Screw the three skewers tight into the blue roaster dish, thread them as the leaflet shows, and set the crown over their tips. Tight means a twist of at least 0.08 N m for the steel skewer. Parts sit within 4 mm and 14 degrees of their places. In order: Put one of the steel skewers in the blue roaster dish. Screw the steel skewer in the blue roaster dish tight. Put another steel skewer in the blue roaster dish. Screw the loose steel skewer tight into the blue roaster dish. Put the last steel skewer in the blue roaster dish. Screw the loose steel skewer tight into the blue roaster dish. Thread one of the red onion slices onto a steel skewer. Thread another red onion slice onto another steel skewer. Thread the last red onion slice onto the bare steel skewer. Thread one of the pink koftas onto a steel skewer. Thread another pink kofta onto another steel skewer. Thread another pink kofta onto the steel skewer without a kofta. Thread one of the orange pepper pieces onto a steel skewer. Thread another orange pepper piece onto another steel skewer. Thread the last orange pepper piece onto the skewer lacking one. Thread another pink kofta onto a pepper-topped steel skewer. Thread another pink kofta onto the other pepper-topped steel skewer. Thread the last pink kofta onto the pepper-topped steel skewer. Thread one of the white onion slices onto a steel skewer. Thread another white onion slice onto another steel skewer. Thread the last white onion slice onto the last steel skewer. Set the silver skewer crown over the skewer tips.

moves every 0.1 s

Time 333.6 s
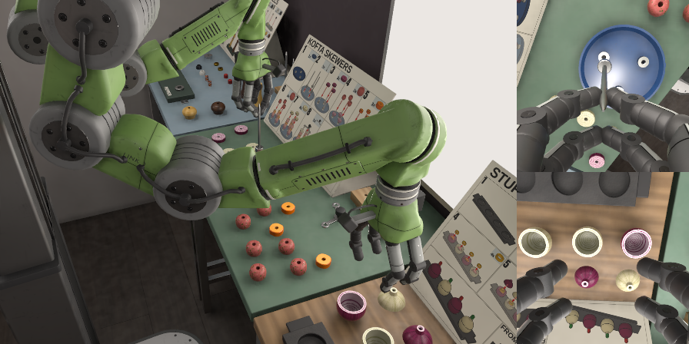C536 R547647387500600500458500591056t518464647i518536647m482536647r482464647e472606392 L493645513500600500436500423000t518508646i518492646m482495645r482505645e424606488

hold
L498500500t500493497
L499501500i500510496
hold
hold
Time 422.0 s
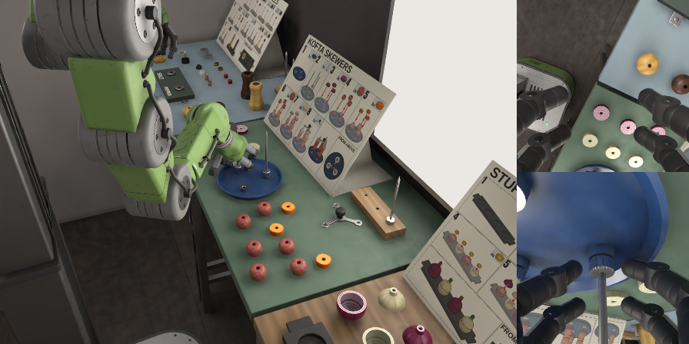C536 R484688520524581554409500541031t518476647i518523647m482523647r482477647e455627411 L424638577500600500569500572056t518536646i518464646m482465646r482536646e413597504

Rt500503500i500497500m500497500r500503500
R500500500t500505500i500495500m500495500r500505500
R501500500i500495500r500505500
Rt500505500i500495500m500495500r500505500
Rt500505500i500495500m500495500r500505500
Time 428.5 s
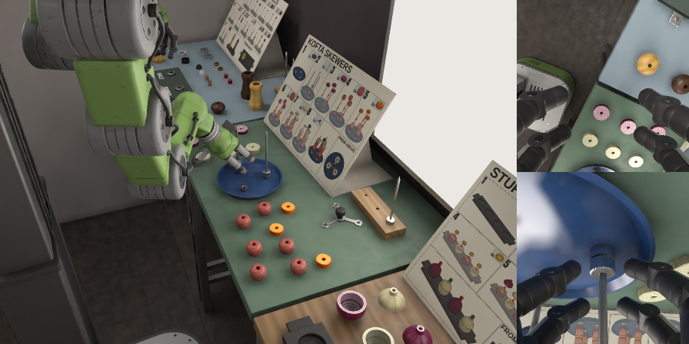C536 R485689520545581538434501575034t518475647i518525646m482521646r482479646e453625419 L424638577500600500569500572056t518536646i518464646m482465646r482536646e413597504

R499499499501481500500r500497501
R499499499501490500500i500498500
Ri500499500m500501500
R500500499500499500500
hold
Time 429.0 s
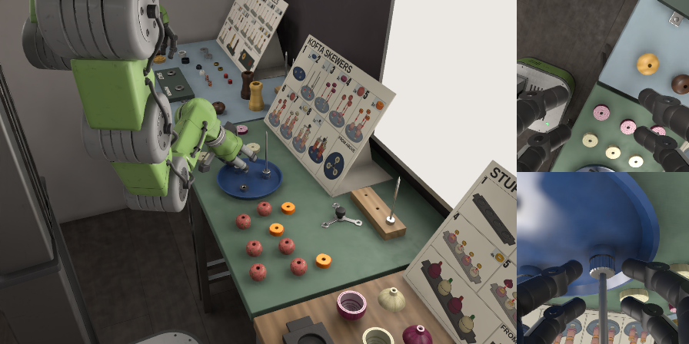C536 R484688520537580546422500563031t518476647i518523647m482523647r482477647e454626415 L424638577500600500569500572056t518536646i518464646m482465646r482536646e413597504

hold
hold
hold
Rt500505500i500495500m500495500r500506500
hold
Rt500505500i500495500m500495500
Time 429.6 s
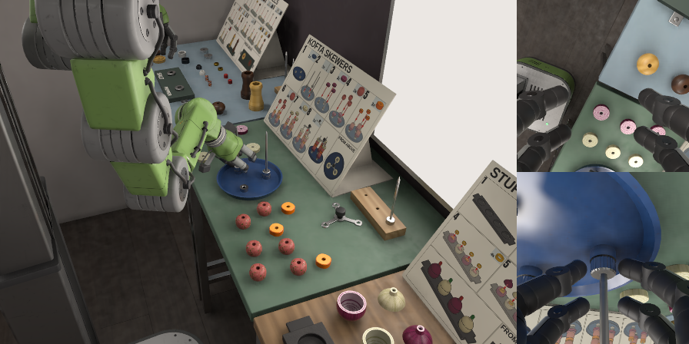C536 R484689520537581546422500562023t518481647i518520647m482520647r482481647e454626415 L424638577500600500569500572056t518536646i518464646m482465646r482536646e413597504

Rt500505500i500495500m500495500r500506500
Rt500505500i500495500m500495500r500506500
Rt500505500i500495500m500495500r500506500
Rt501500500i500499500m500495500r500506500
Rm500495500r500506500
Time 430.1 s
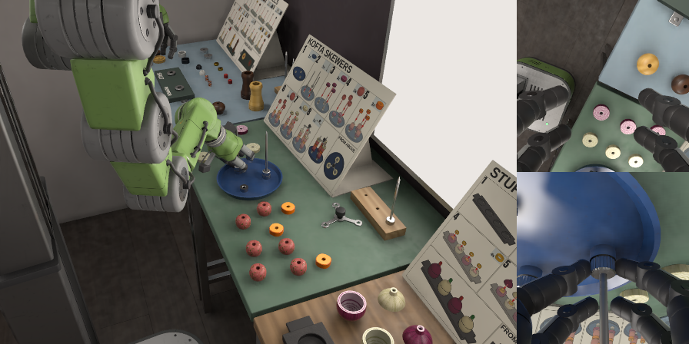C536 R484688520537581546422500562017t518484647i518517648m482513647r482489647e454626415 L424638577500600500569500572056t518536646i518464646m482465646r482536646e413597504

Rm500495500r500506499
Rm500495500r500506499
Rm500495500
Rm500495500r500503500
Rt500507497i500489496m500491496r500508496
Rt500518492i500475488m500478487r500522487
Rt500526487i500463479m500467477r500533477
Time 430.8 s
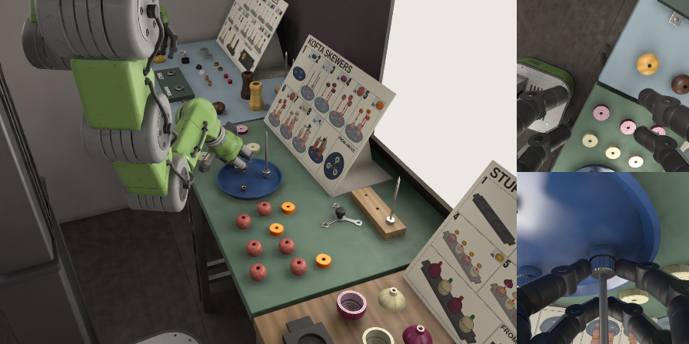C536 R484689520537581546422500562016t519484646i518516647m482507647r482495646e454626415 L424638577500600500569500572056t518536646i518464646m482465646r482536646e413597504

Rt500526486i500462477m500466475r500534475
Rm500467476r500533476
Rm500467477
Rr500533477
R499498498500501500500t499525487
R499498498500503500500
R499498499500506500500
R500498499500509500500
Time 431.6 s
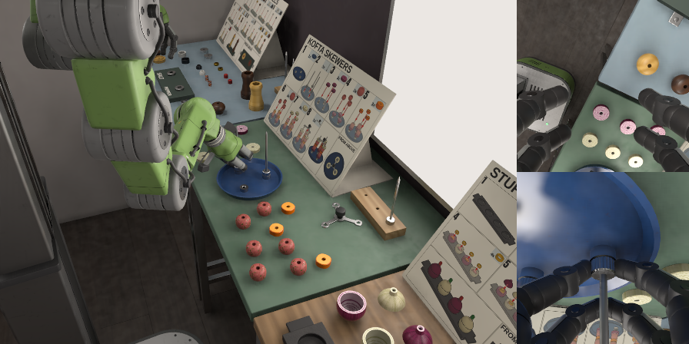C536 R485689520539581544425500566013t518486646i518515646m482505645r482496645e454626416 L424638578500600500569500572056t518536646i518464646m482465646r482536646e413597504

R500498499500511500500
R500498499500510500500
R500498499500508500500
R500498499500505500500
hold
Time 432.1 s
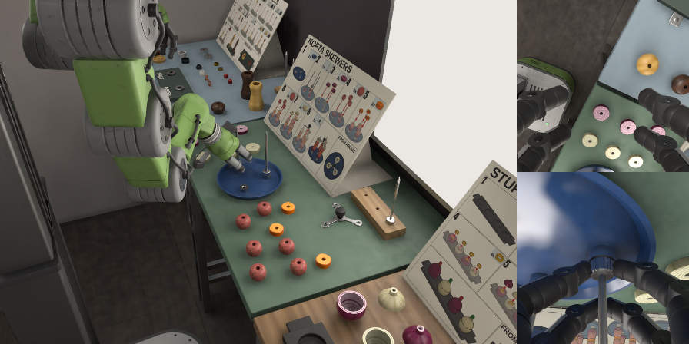C536 R485689520545581538435500576013t517485646i518514646m482505645r482496645e453625420 L424638578500600500569500572056t518536646i518464646m482465646r482536646e413597504

Rt501526486i499464479
hold
R499498498500501500500
R499498498500504500500
R500498498500507500500
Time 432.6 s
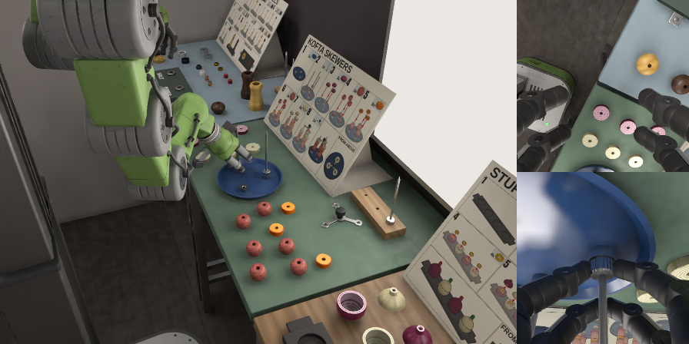C536 R485689520546581536438500578013t518485646i518514646m482505645r482496645e453625420 L424638578500600500569500572056t518536646i518464646m482465646r482536646e413597504

R500498498500510500500
R499498498500511500500i499464479
R499498498500510500500i499464480
R499498498500509500500i498465480
Ri498465480
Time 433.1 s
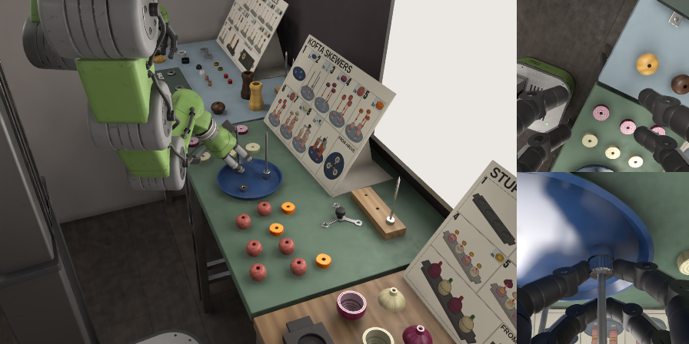C536 R486689519552581529451500587012t517485646i518514646m482505645r482496645e452623425 L424638578500600500569500572056t518536646i518464646m482465646r482536646e413597504

Ri498465480
R498498498500501500500t502527485i498465480
Ri498465480
Ri498465480
Ri498465480
Rt501521490i498473487m500474484r500526484 Lt500497500i500503500m500503500r500497500
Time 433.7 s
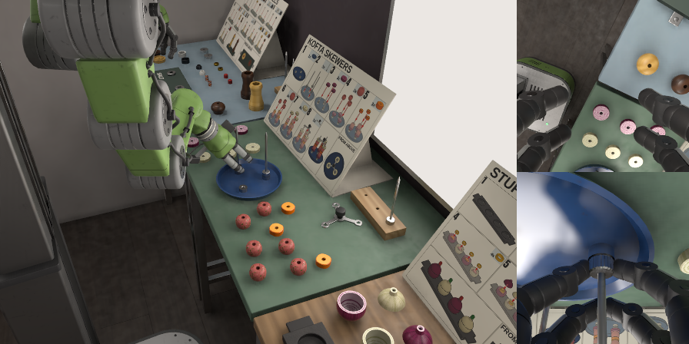C536 R485689519552580528452500588012t518485646i518514646m482505645r482496645e452623426 L424638578500600500569500572056t518536646i518464646m482465646r482536646e413597504

Rt500507498i499490497m500490496r500510496 Lt500492500i500508500m500508500r500492500
R498499498t500499500i500501500m500501500r500499500 Lt500488500i500512500m500512500r500488500
Rt500499500m500501500r500499500 Lt500495500i500505500m500504500r500496500
R499500498t500499499i500502499m500501499r500498499 Lt500493498i500511497m500511497r500489497
Rt500499499i500502499m500501499r500498499 Lt500498500i500502500m500502500r500498500
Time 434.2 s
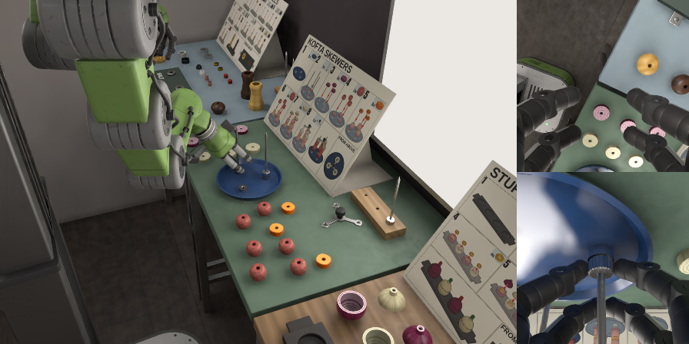C536 R485689519552581528452500588018t518482647i518516646m482508646r482494646e452623426 L424638577500600500569500572037t518527646i518474646m482474646r482527646e413597504

Rt500495499i500505500m500507500r500493500 Lt500496499i500505499m500505499r500495499
Rt500488500i500512501m500516501r500483501 Lt500487497i500517495m500517495r500483495
Rt500484500i500516501m500522501r500478501 Lt500500501i500500501m500500501r500500501
Rt500484500i500518501m500522501r500477501 Lt500492498i500512497m500512497r500488497
Rt500491500i500511500 Lt500506502i500492503m500491503r500508503
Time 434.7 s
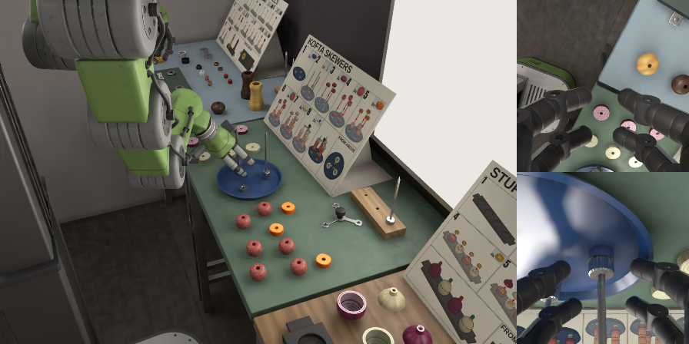C536 R485689519552581528452500588050t518464646i518531646m482530647r482470646e452623426 L424638577500600500569500572017t518518645i518485644m482485644r482515644e413597504

Rt500498500i500506500r500491500 Lm500494502
Ri500506500m500504500
Ri500507501
R498497499
R496485498i500508501
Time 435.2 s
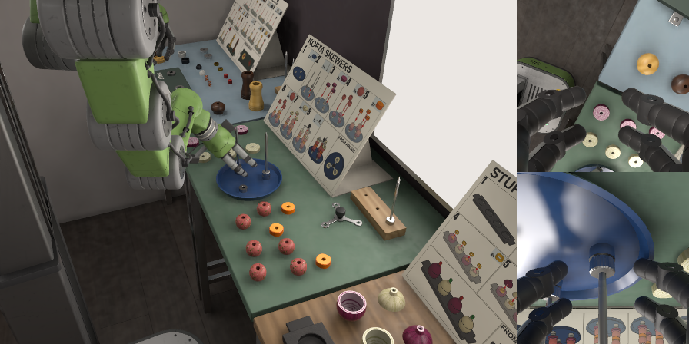C536 R485688519552581528452500588055t518464647i518535647m482536647r482464646e452623426 L424638577500600500569500572029t518523646i518478646m482478647r482522646e413597504

R492474495i500508501 L501499497
R481474488i500501500 L511501490499498499500
R472481480i500498500 L523503482498496498500
R478487469499500502500 L536505473497494497500
R494489459497501504500i500497500 L545506466497493495500
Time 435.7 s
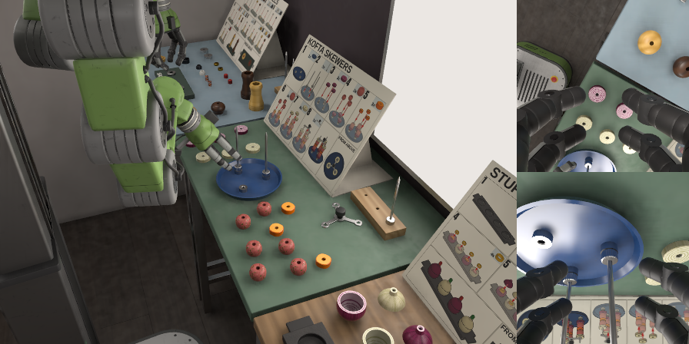C536 R475677509550582528452500588057t518464647i518537647m482536647r482464646e450625417 L436640569503600497565500576029t518523646i518478646m482478647r482522646e414598500

R516491452496501506500 L550507463496492495500
R532493448496502508500 L551507463496492495500e503507485
R539494446495502509500e505503462 L552508463496492494500e502505486
R540494447495502508500 L551508463496491494500
R540494447495501508500 L551508463496491494500
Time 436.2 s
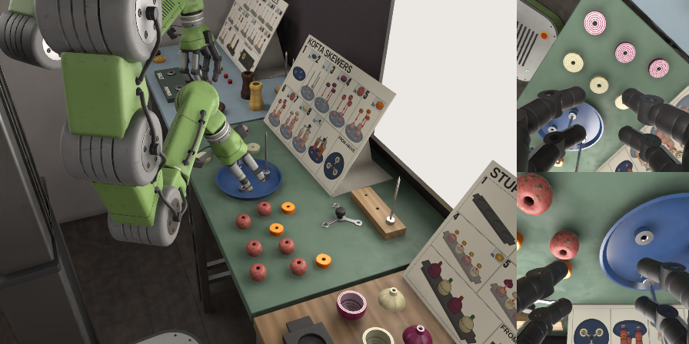C536 R490674485539590521454499589055t518464647i518536647m482536647r482464646e452627397 L460644552512599493554500584029t518523646i518478646m482478647r482522646e416603493

R540492446495501508500 L551507463497492493500
R539493446495502508500 L551508463497492493500
R539494446495502508500 L550507463497491493500
R540494446494502508500 L551507463497491493500
R540494446494501508500 L551507463497492493500
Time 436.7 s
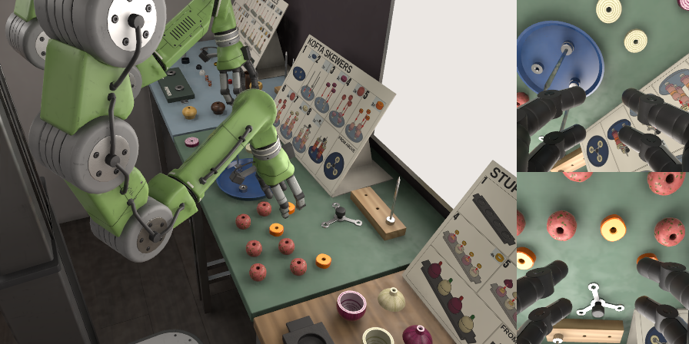C536 R513670455523596513455499589055t518464647i518536647m482536647r482464646e448626390 L490648531524597491539499592029t518523646i518478646m482478647r482522646e419613491

R540494446495501508500 L551507464497492493500
R539494446495502508500 L551507464497492493500
R540493447494502508500 L551508463498491493500
R540493447494501508500 L551508462498491492500
R539493447495501508500 L549509460498491492500
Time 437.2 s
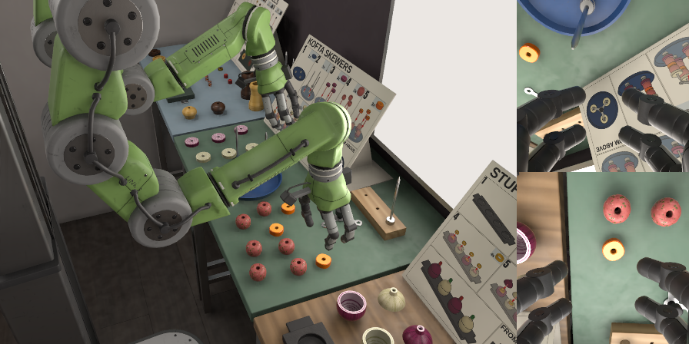C536 R533667427508600505457499590055t518464647i518536647m482536647r482464646e457623396 L517653512535593491524500597029t518523646i518478646m482478647r482522646e426618490

R537494449495502508500 L547511459498492492500
R530495458495502506500 L544513457499492492500
R521495469496501504500 L541516455499491492500
R510497483498500502500 L538518454499491492500
L535521453499492492500
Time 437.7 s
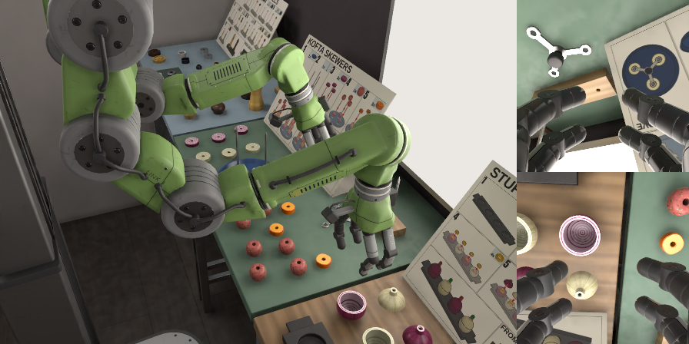C536 R545665411499600501458499591055t518464647i518536647m482536647r482464646e470619397 L540662489546588496509499600029t518523646i518478646m482478647r482522646e434621486

R499499499 L534521452499492492500
R499499500 L534522452499491492500
L534521452499492492500
L533521454500492493500
L526516463500494494500
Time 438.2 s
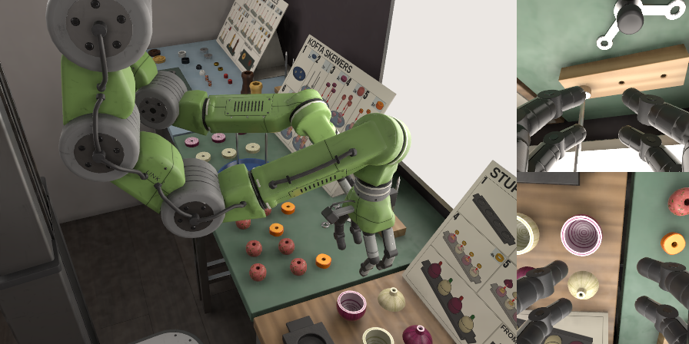C536 R545665411500600500458500591055t518464647i518536647m482536647r482464646e471619397 L556672467555583503495500600029t518523646i518478646m482478647r482522646e445619477

L518511473500496495500
L509505486
hold
hold
hold
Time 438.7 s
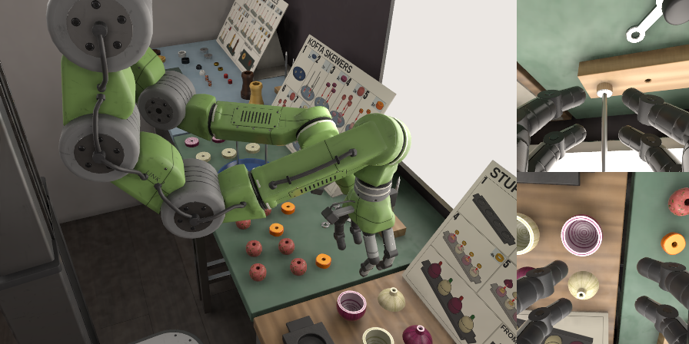C536 R545665411500600500458500591055t518464647i518536647m482536647r482464646e471619397 L562676459559581505491500600029t518523646i518478646m482478647r482522646e450617474

hold
hold
R499500501 L499499501
L499499502
hold
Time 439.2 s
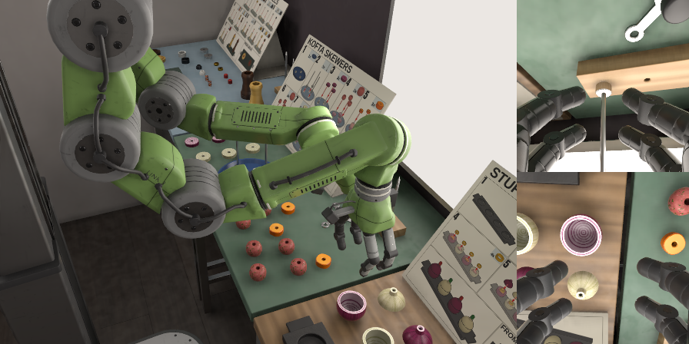C536 R545665411500600500458500591055t518464647i518536647m482536647r482464646e471619397 L562676460559581505491500600029t518523646i518478646m482478647r482522646e450617474

hold
hold
L510506502500499500500
L522513503
L529517503
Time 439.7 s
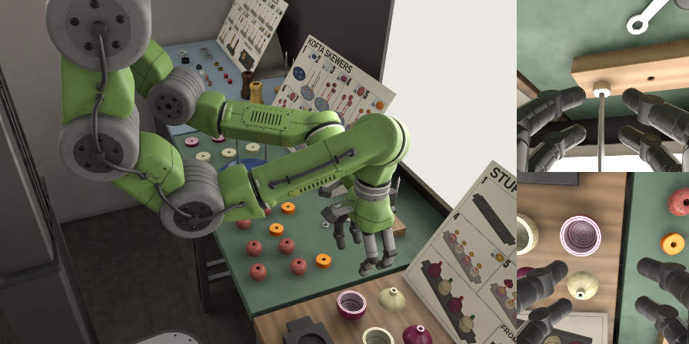C536 R544665411500600500458500591055t518464647i518536647m482536647r482464646e471619397 L566678461559581506490500600029t518523646i518478646m482478647r482522646e455615473

L527517503
L520514502
L512511502
L504505501
L499500501
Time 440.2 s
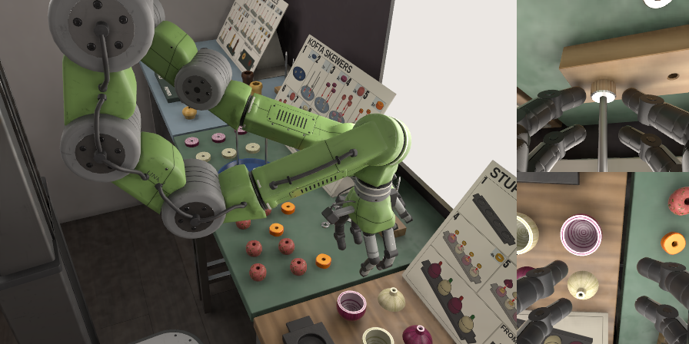C536 R545665411500600500458500591055t518464647i518536647m482536647r482464646e470619397 L576686461559581506490500600028t518523646i518478646m482478647r482522646e469605472

Li500499501
hold
Lt500498501i500501501m500503500r500498501
L499500500t500496500i500504500m500505500r500496500
Lt500495500i500505500m500505500r500495500
Lt500494500m500505500r500495500
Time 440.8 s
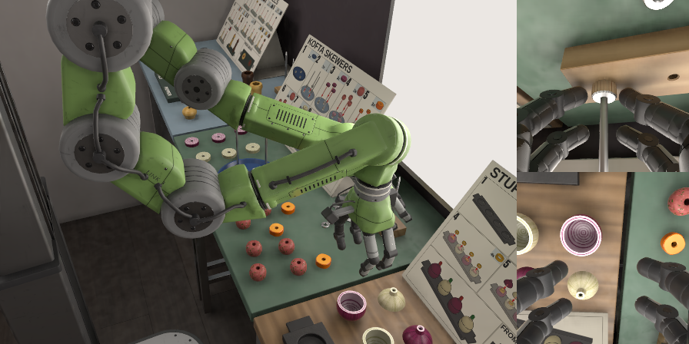C536 R545665411500600500458500591055t518464647i518536647m482536647r482464646e471619397 L576685461559581506491500600023t518519647i518480646m482481647r482519647e469605472

Lt500495500i500505500m500505500r500495500
Lt500495500i500505500m500505500r500495500
Lt501500500m500505500r500495500
Li500501500m500505500r500495500
Lt500496498i500505498m500504498r500497498
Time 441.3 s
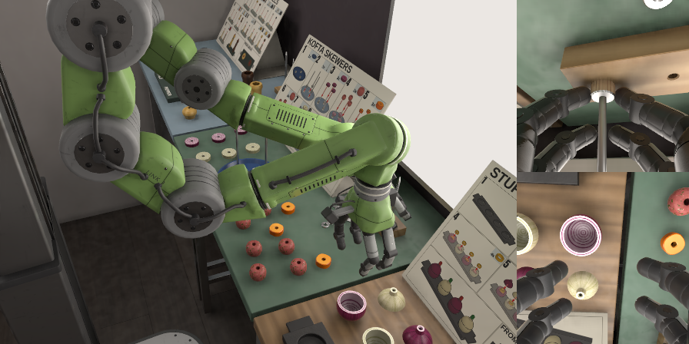C536 R545665411500600500458500591055t518464647i518536647m482536647r482464646e471619397 L576685461559581506491500600018t518517647i518483647m482488647r482512647e469604472

Lt500490496i500512495m500510495r500490495
Lt500485494i500519492m500516492r500485492
Lt500485494i500520492m500515493r500485493
Lm500512494
hold
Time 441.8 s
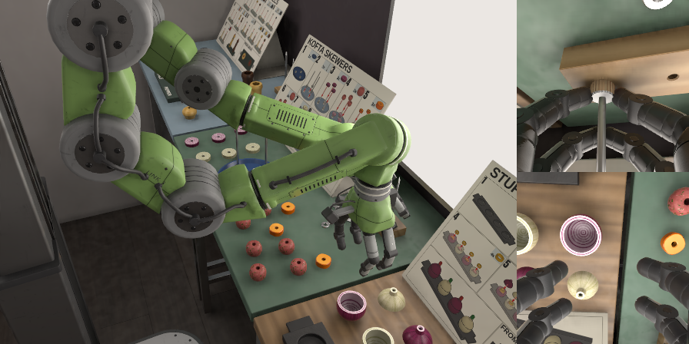C536 R545665411500600500458500591055t518464647i518536647m482536647r482464646e471619397 L576686461559581506491500600014t518514646i518484646m482495643r482506643e469605472

L498500500
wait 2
L498488500
L497476501500499500500
L491470504500495499500
L481475508500490499500
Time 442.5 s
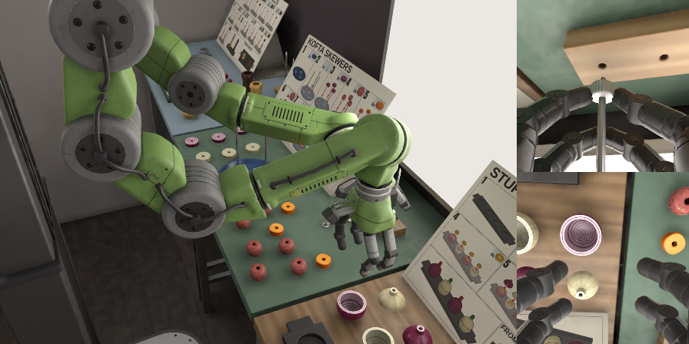C536 R545665411500600500458500591055t518464647i518536647m482536647r482464646e471619397 L575678462558581507488500599014t518514646i518484646m482495643r482506643e464609472

L464486514500480500500
L449496520500470500500
L440502524500465500500
L440502526500464500500
L440502526500463500500
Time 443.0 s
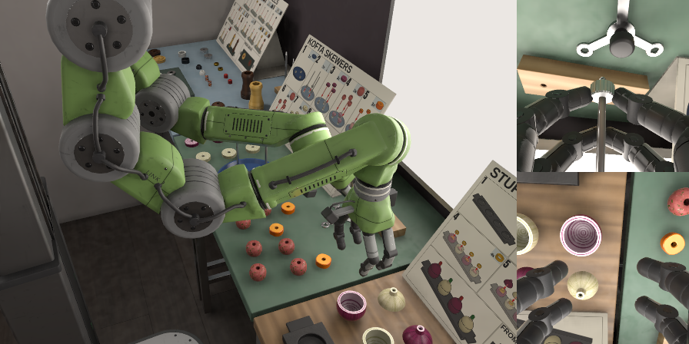C536 R545665411500600500458500591055t518464647i518536647m482536647r482464646e471619397 L552676471550581530447501585014t518514646i518484646m482495643r482506643e445619473

L440503526501463500500
L440503526501463500500
L440503526501463501500
L440502526501463501500
L440503527501463501500
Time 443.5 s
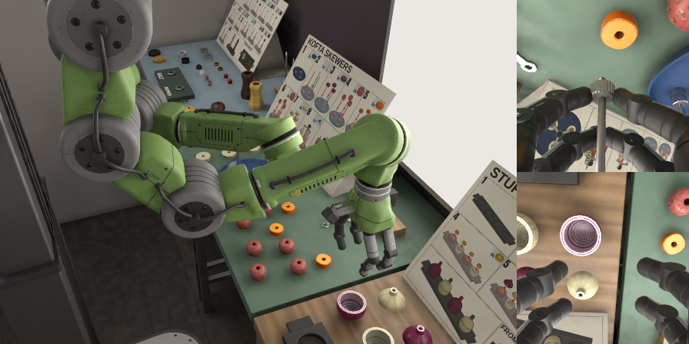C536 R545665411500600500458500591055t518464647i518536647m482536647r482464646e471619397 L517677487518581556405501530014t518514646i518484646m482495643r482506643e433623476

L440503527501463501500
L441503527501464501500
L449504523501466500500
L459507519500471500500
L474512512500483501500
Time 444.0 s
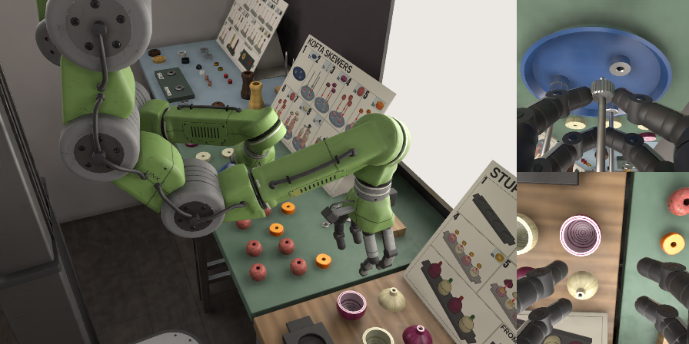C536 R545665411500600500458500591055t518464647i518536647m482536647r482464646e471619397 L489680499484581556404501471014t518514646i518484646m482495643r482506643e424625480

L485515507501493501500
L494510503t500489495i501517493m500508496r500491496
Lt500493498i501511496m500503499r500497499
Lt500494498i501509497m500501500r500499500
Li501509497
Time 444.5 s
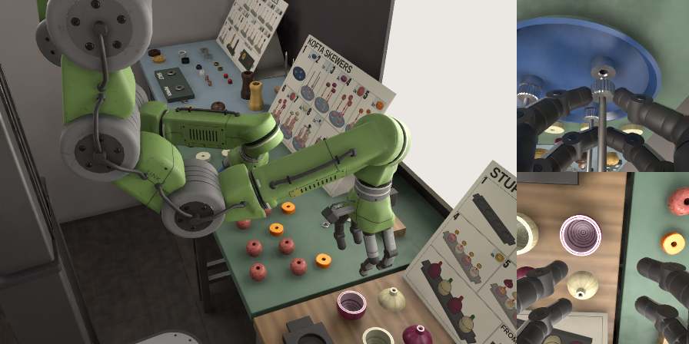C536 R545665411500600500458500591055t518464647i518536647m482536647r482464646e471619397 L485684501480581555406500465015t518515647i518484646m482494644r482507644e423626481

L499500500i501509497
L499500500499500500500i501509497
L499501500
L499501500
L499502500
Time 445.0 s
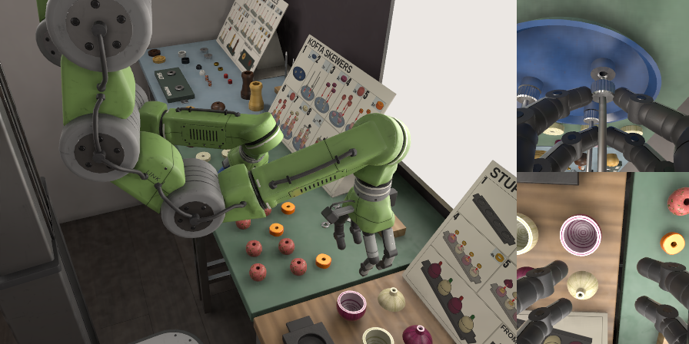C536 R545665411500600500458500591055t518464647i518536647m482536647r482464646e471619397 L485685501480581555406500465015t518515647i518484646m482494644r482507644e423626481

L499502499
L499503499
L499503500
L499503501
L499502500
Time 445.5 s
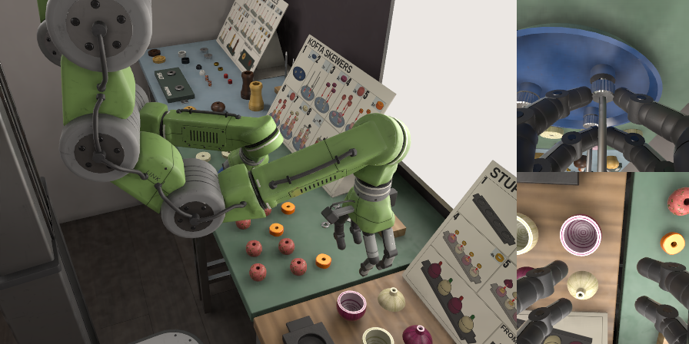C536 R545665411500600500458500591055t518464647i518536647m482536647r482464646e471619397 L485686501480581555406500465015t518515647i518484646m482494644r482507644e423626481

L499502500
Li501509497
Lt500492497i501510496m500503498r500497498
Lt500491497i501512496m500505498r500495498
Lt500489496i501514495m500507497r500493497
L498501500500501500500t500487495i501517494m500509496r500491496
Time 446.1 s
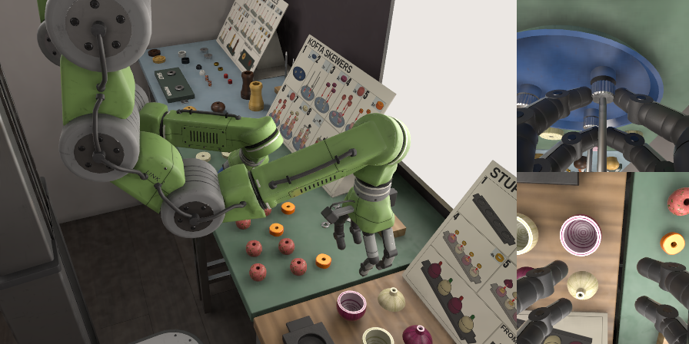C536 R545665411500600500458500591055t518464647i518536647m482536647r482464646e471619397 L485687501480581555406500465015t518515647i518484646m482494644r482507644e423626481

L498501500500505500500t500486494i501518492m500511494r500489494
L499501500500510500500i501519492m500512494r500488494
L499501500500516500500i501520491
L499500500500520500500i501519492
L499500500500521500500
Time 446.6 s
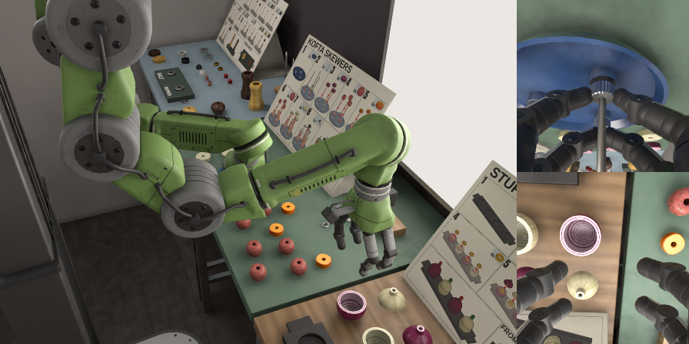C536 R545665411500600500458500591055t518464647i518536647m482536647r482464646e471619397 L486687501492581558401500486014t518514646i518484646m482495644r482506643e417627482

L499501500500521500500
L499501500500521500500
L499501500500522500500
L499501500500522500500
L499501500500522500500
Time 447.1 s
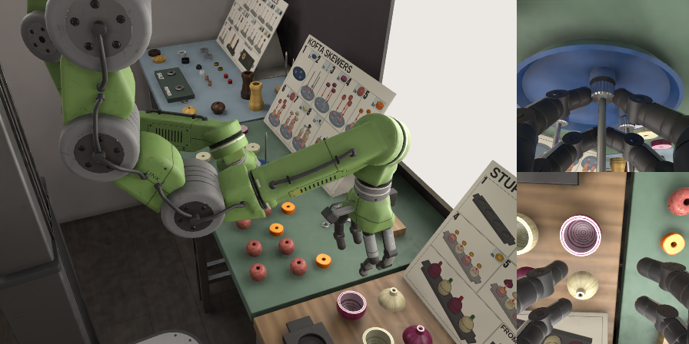C536 R545665411500600500458500591055t518464647i518536647m482536647r482464646e471619397 L487687501511581557402500520014t518514646i518484646m482495644r482506643e404627485

L499501500500522500500
L499501500500522500500
L499501499500521500500
L499501499500521500500
L498501500500522500500
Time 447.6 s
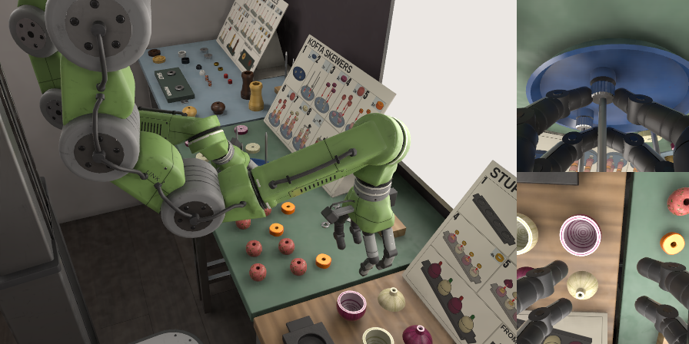C536 R545665411500600500458500591055t518464647i518536647m482536647r482464646e471619397 L488687500534581547419500558014t518514646i518484646m482495644r482506643e393625487

L498500499500522500500
L498501499500522500500
L498501500500522500500
L498500499500521499500
L498501499500520499500
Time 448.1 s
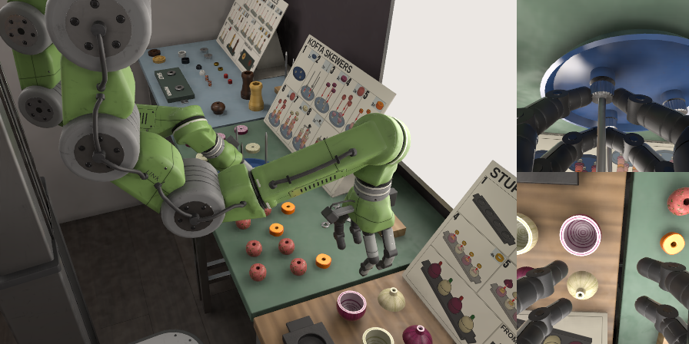C536 R545665411500600500458500591055t518464647i518536647m482536647r482464646e471619397 L489687500549581531447500585014t518514646i518484646m482495644r482506643e382623485

L498501500500518500500
L498500500500514500500
L498500500500508500500
hold
L498501500500501500500
